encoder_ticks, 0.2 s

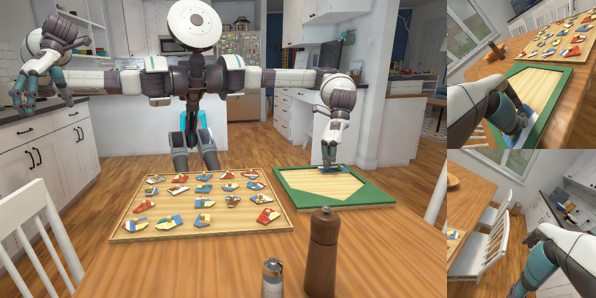R joints 119 99 -56 129 -105 94 -119, 519 -537 313, 0 0 -100, 82 -57 0, 119, tips 21 -14 152, 30 130 154, 6 130 155. L joints 115 77 -87 111 94 -48 -14, 685 359 44, -1 0 -100, -72 70 1, 1, tips 21 -42 153, 24 -72 155, 9 -56 78. Torso joints 289. Base. Camera 1424 -269 407, -91 28 -31, 30 95 -4
3403,3180,1411,3519,855,3113,695,119,21,-14,152,30,130,154,6,130,155,3353,2927,1055,3311,3112,1507,1889,1,21,-42,153,24,-72,155,9,-56,78,289,0,0,2048

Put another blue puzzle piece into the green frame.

3403,3179,1411,3519,855,3113,695,119,21,-14,152,30,130,154,6,130,155,3353,2927,1055,3312,3112,1506,1890,2,21,-41,153,24,-72,155,9,-56,78,289,0,0,2048
